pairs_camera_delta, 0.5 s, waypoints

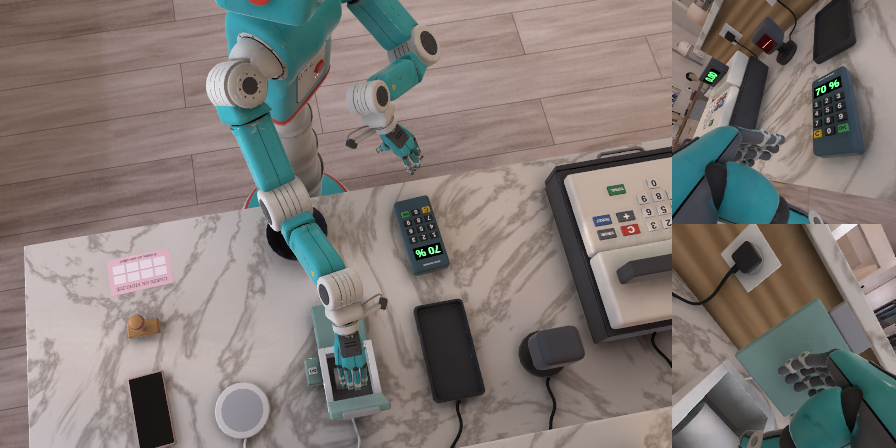R 37 250 1182, 4 58 81, 18 79 -58, 48, tips 10 2 82, 14 60 83, 3 60 83, -8 60 80, -19 61 71. L 116 -124 1319, 0 34 94, -82 -53 19, 63, tips 10 8 81, 14 -69 82, 3 -70 83, -8 -70 80, -19 -69 68. Camera 1341, 0 -34 -94

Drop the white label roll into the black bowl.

R: position x=+3 y=+35 z=+88 rotation rx=+1.8 ry=-0.1 rz=+0.6 thumb thumb_x=+0 thumb_y=+0 thumb_z=+0 index index_x=+0 index_y=+1 index_z=+0 middle middle_x=+0 middle_y=+0 middle_z=+0 ring ring_x=+0 ring_y=+0 ring_z=+0 | L: position x=+0 y=+0 z=+0 rotation rx=-0.1 ry=+0.0 rz=+0.0
